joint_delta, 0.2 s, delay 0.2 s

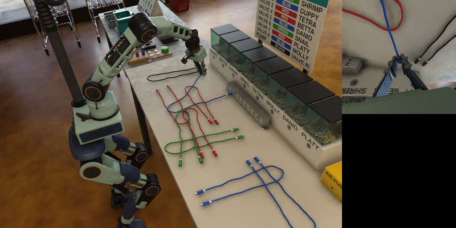R joints 23 42 48 96 -39 39 8, 619 142 73, 29 17 -94, -52 86 0, 13. Torso joints 269. Base. Camera 72 -1158 929, 19 75 -63, 94 -33 -10

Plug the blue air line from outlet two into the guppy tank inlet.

R524468543468540566469487
